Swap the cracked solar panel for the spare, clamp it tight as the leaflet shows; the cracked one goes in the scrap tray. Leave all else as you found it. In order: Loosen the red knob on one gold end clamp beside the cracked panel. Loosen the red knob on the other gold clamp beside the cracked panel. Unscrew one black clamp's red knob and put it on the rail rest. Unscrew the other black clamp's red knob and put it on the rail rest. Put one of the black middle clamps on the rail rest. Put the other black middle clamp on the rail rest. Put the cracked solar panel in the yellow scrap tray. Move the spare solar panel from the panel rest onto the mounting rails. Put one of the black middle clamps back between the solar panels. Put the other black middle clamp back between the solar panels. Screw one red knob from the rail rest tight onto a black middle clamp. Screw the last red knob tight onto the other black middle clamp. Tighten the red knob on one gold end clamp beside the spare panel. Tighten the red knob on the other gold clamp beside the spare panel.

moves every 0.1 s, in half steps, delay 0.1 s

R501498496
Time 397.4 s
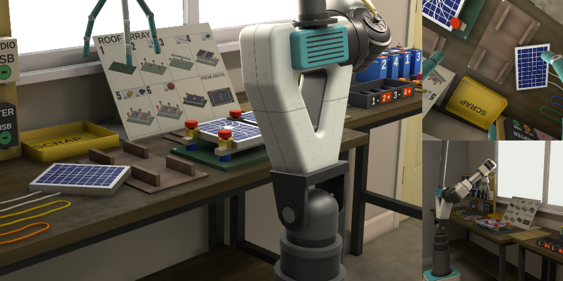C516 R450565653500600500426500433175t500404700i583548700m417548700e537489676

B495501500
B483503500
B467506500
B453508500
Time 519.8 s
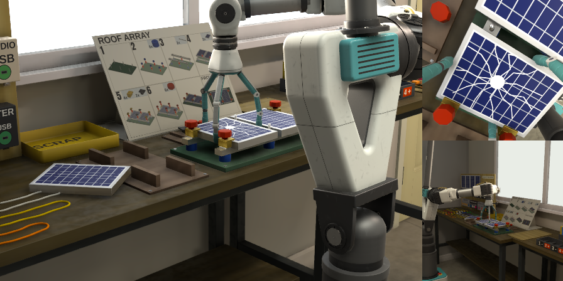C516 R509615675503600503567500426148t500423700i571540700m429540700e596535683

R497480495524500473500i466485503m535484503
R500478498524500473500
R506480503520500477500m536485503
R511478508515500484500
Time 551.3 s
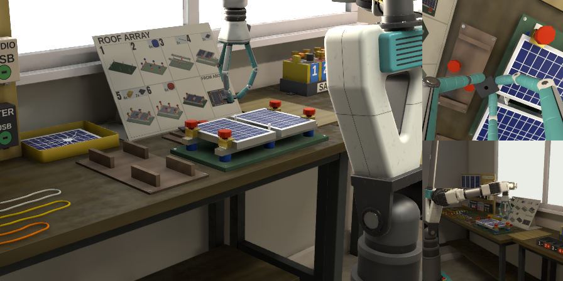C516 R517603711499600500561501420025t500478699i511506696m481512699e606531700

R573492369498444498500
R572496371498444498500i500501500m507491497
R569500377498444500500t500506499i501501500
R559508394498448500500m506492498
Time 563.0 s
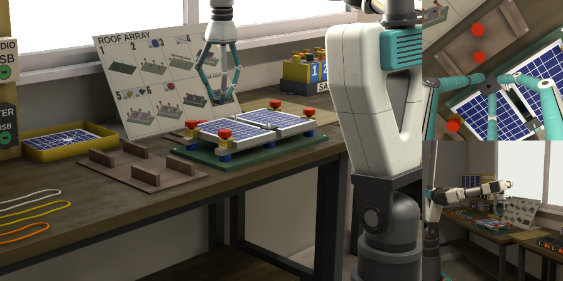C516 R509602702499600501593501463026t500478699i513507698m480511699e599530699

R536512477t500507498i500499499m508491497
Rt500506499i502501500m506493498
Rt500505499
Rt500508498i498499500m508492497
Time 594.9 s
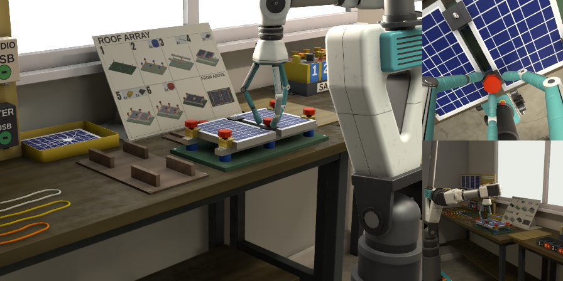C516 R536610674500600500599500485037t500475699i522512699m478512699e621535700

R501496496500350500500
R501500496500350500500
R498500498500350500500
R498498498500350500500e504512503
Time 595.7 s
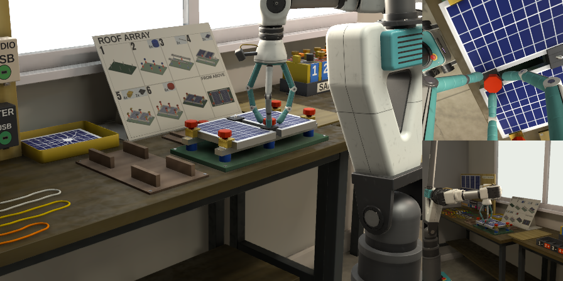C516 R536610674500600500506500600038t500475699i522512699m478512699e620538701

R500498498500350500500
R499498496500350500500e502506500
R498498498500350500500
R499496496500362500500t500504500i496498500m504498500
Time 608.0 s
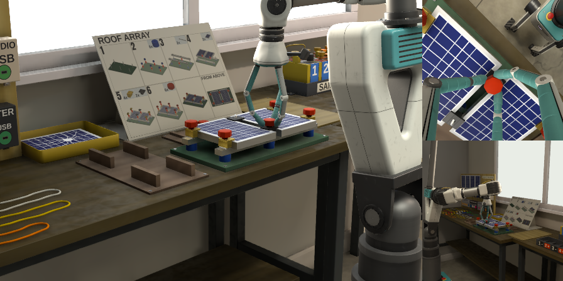C516 R536611674500600500443500418024t500483698i519498698m491517698e621530699

R497492495t500499500i500501500m499501500
Rt500499499i500501499m498501499
Rt500496500i503505500m494502500
Rt500493501i505510500m490499501
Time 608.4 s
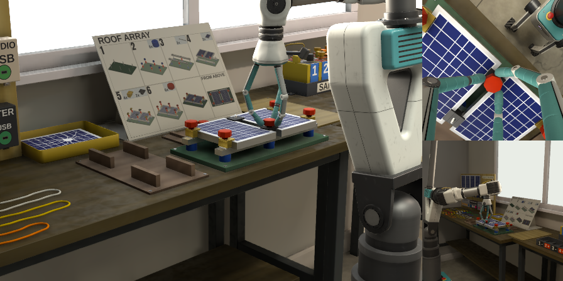C516 R536610674500600500443500418030t500479698i522499699m490519698e621530699

Rt500491501i505511500m490497501
Rt500496501i500511501m492496501
Rt500500501i498506501m496497501
R502500498m498498501
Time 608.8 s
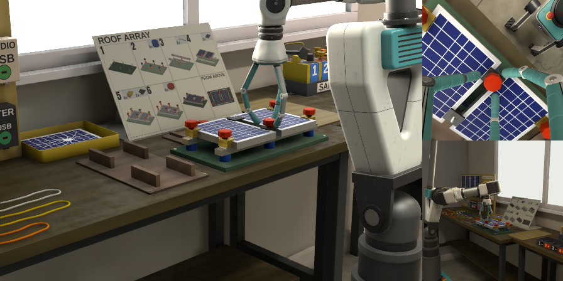C516 R536610674500600500443500418043t500471699i527511699m479516699e620530699

Rm499499500
R502500498i499500500
hold
hold
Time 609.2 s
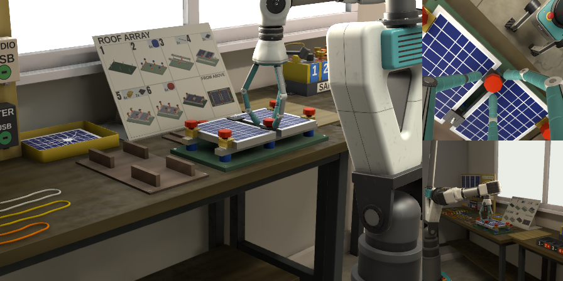C516 R536610674500600500443500418042t500473700i524514700m477514699e621530699

R501484496500486500500
R501470496500472500500
R498454498500450500500
R498448500500434500500m499500500
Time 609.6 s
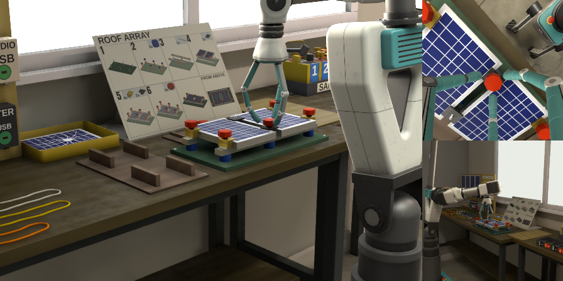C516 R536608674500600500451500413042t500473700i524514700m477514699e621530699

R491450509500424500500
R478456523500420500500e490490498
R459466546500420500500
R439474570502418500500
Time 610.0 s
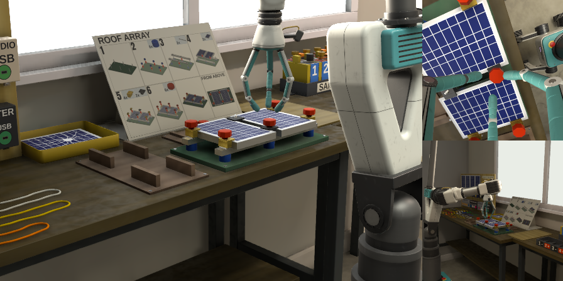C516 R533600678500600499495499400042t500473700i524514700m476514699e620528699

R423484591502418500500
R413492604502418500500
R408496609502418500500
R406496611502418500500
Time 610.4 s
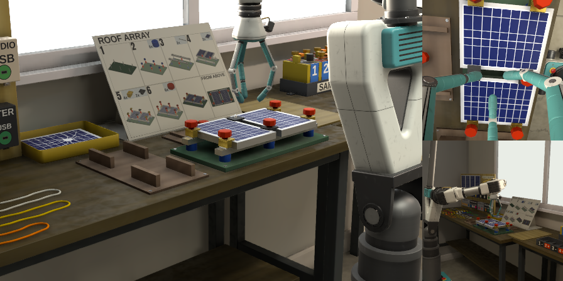C516 R522598692500600499534499406042t500473700i524514700m476514699e612528699

R406498611502418500500e406512492
R406502611502418500500e403510485
R408510609502416502500
R416516602502418502500
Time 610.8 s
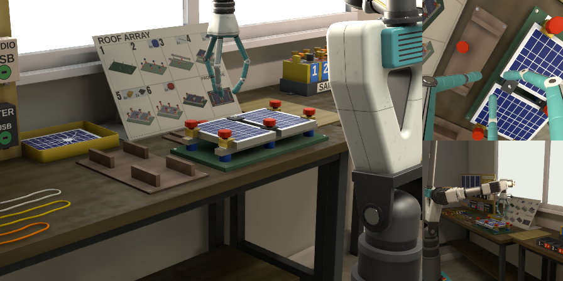C516 R507599710501600499572499431042t500473700i524514700m476514699e597530698

R430526584502426502500
R446534565504438503500
R468544538504458503500
R483550518
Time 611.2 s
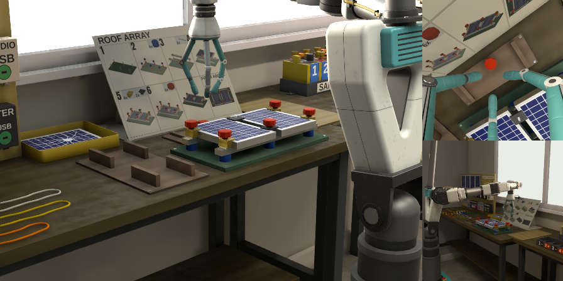C516 R495604725500600499594499467042t500473700i524514700m476514699e579535694

R495556505
R500552500502498500500
R500536498
R501520496
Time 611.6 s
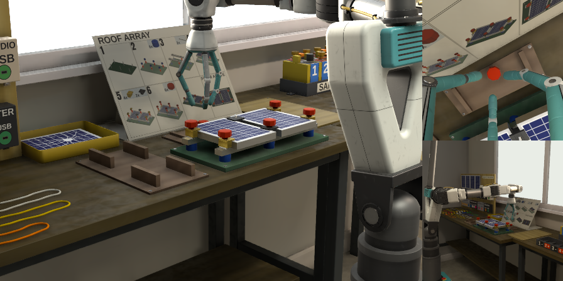C516 R495612726500600500596500470042t500473700i524514700m476514699e579539694

hold
hold
hold
R500502498e499514504
R502510498
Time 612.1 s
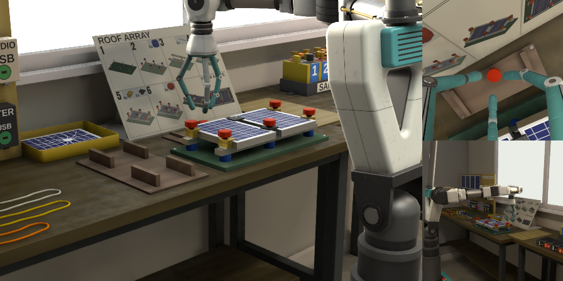C516 R494614726500600500595500470042t500473700i524514700m476514699e579540695

R502530498
R500546498
R501552496
R501548496
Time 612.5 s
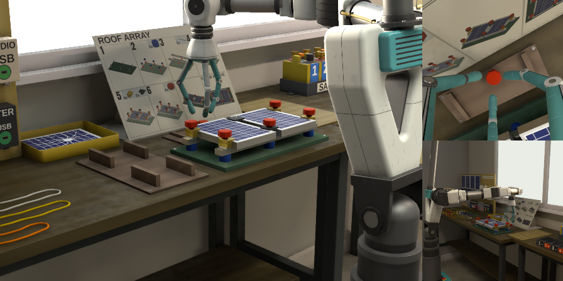C516 R495618726500600500595500470042t500473700i524514700m476514699e579543696

R501534496
hold
R501504496
hold
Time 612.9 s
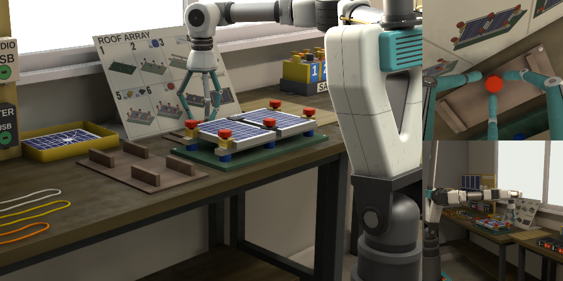C516 R495625726500600500595500470042t500473700i524514700m476514699e579546696

Rt500503500i497499500m502498500
Rt500505500i496498500m504497500
Rt500505500i496498500
Rt500505500i496497500m504498500
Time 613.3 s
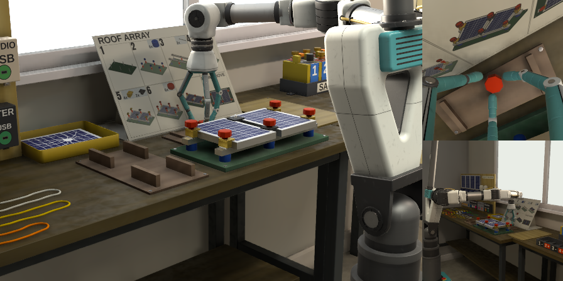C516 R495625726500600500595500470035t500476700i521512699m479512699e579546696

Rt500505500i496497500m504498500
Rt500505500i496497500m504498500
Rt500501500i499499500m501499500
Rt500508497i490494496m510494496
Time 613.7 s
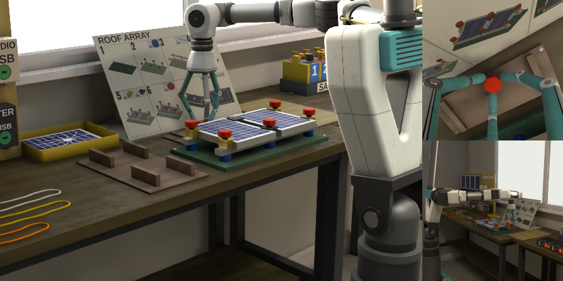C516 R495625726500600500595500470029t500481700i518510700m481511700e579546696

Rt500515494i481489492m519489492
Rt500520493i475486490m524486490
Rt500518494
hold
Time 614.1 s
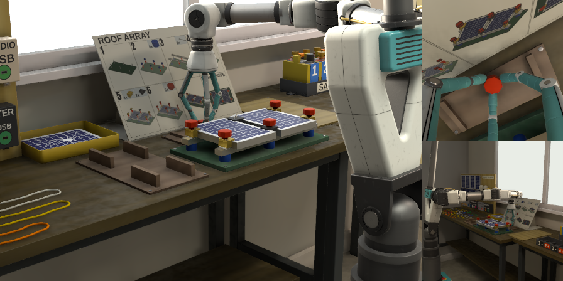C516 R495625726500600500595500470025t500483698i517510699m483511699e579546696

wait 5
R501482496
R501466496
R501442496
R501428496
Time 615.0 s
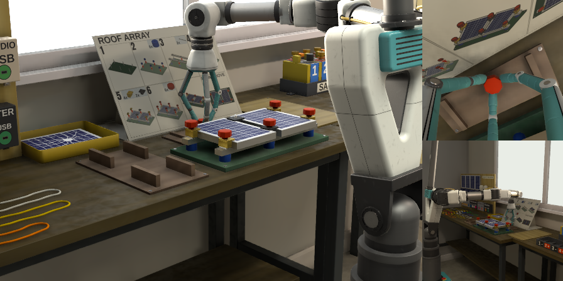C516 R495622726500600500595500470025t500483699i516510699m483510699e579544696

R500422498
R500426498
R500434498
R501444496500496500500
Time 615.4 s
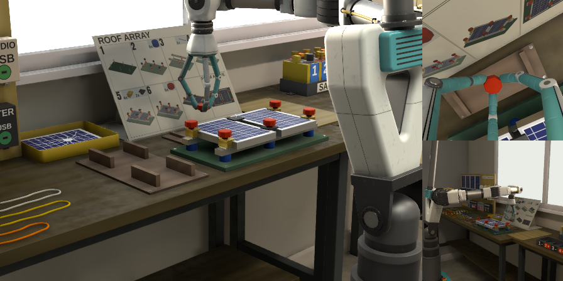C516 R495612726500600500595500470025t500483699i516510699m483510699e579540695

R501452492500478500500
R506460487500454500500
R511472479500418500500i477485490
R518480474500390500500
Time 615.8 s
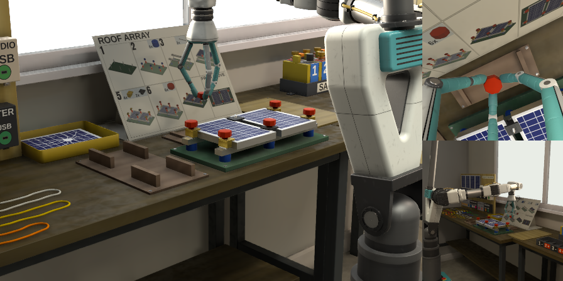C516 R495604725500600500598500480025t500483699i516510699m483510699e579537695

R526488463500372500500
R531492456500364500500
R536496447500362500500
R541496442500360500500
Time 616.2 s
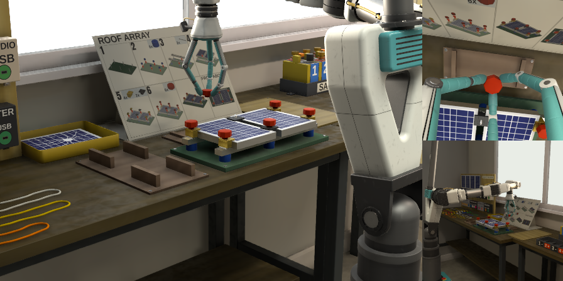C516 R498602721500600500590500543025t500483699i516510699m483510699e585536697

R544498436500360498500e550504514
R545498434500360498500e549500512
R545496432498360500500e551500510
R545498434498360500500
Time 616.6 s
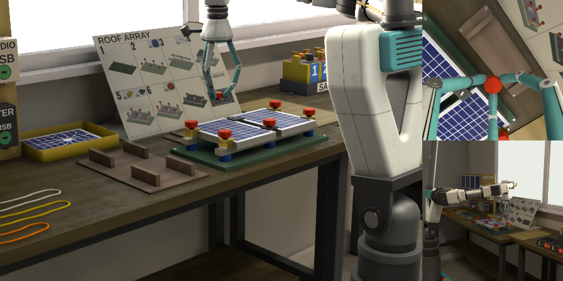C516 R506602710500600501525499597025t500483699i516510699m483510699e596536699

R542498440498362500500
R539500445498362498500
R531502454498362498500
R526504462498364498500
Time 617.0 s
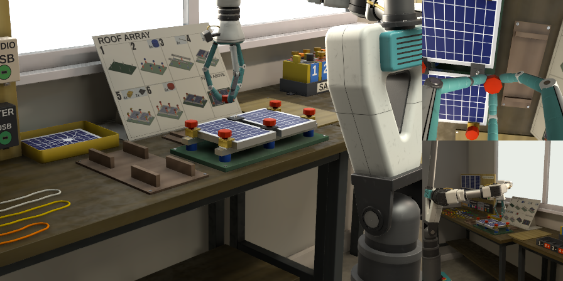C516 R512602702500600500459499591025t500483699i516510699m483510699e601537700

R518508472500382500500
R511512479500408500500
R506510489500444500500e510504502
Rm523485491e504500501
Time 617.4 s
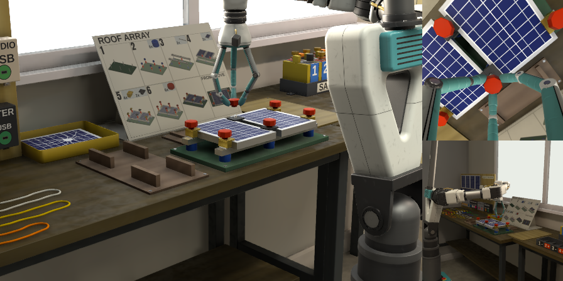C516 R516604696500600500409500540025t500483699i516510699m483510699e604539701

R501500496500490500500
hold
hold
hold
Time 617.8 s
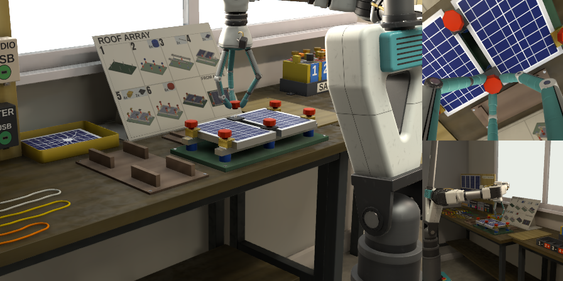C516 R516605696500600500406500533025t500482699i516510699m483510699e604539701

hold
R500498498
R500500498
R500504498
R500512498
R501518496
R501520496
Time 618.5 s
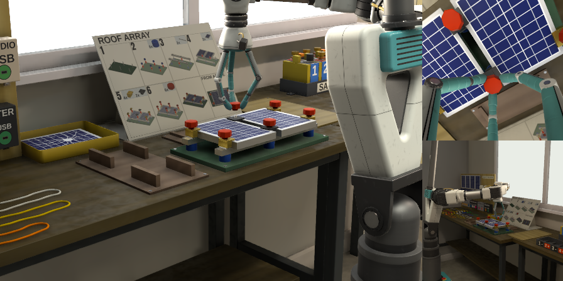C516 R516606696500600500406500533025t500482699i516510699m483510699e605539701

R501518496
R500514498
R500510498
R500506498
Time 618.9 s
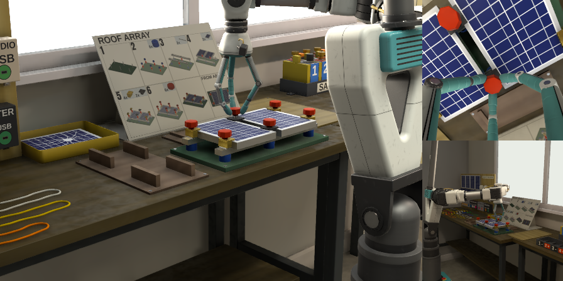C516 R516609696500600500406500533025t500482699i516510699m483510699e605541701

hold
hold
R498500498500522500500t500523492i471482487m528482487
R498500498500550498500t500524491i470481486m530481486
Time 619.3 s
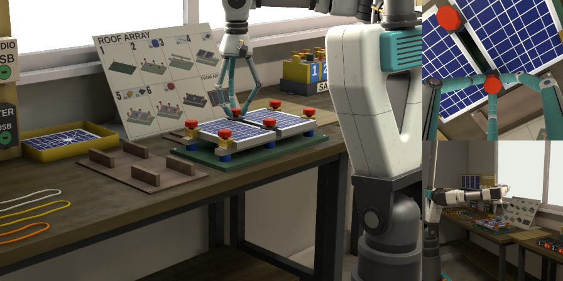C516 R516610696500600500406500533025t500482699i516509699m483510699e605541701

R499500496500588498500
R499500496500616500500i469482485
R499500496500636500500e500498500
R499500496500644500500
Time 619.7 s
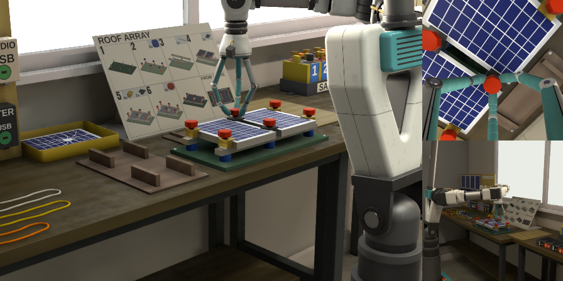C516 R516610696500600500431500573024t500482699i516509698m484510698e605541701

R499500496500648500500
R499500496500648500500e502496500
R499500496500648500500
R499500496500648500500i470481486m529479486
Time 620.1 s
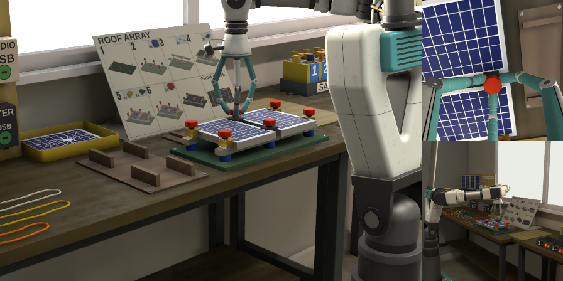C516 R516610696500600500505500600024t500482699i516509698m484510698e605540701

R499500496500648500500e502492498
R499500496500648500500
R499500496500648500500
R499500496500648500500
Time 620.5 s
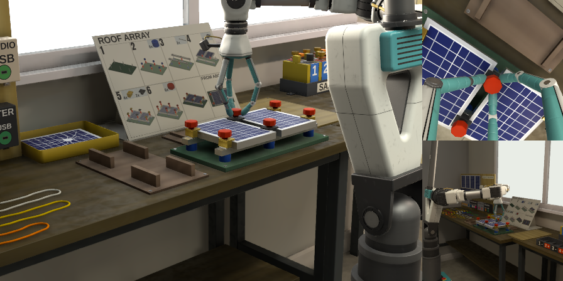C516 R516610696500600500576500564024t500482699i516509698m484510698e605538701

R499500496500648500500
R499500496500648500500e500496500
R499500496500648500500
R499500496500648500500
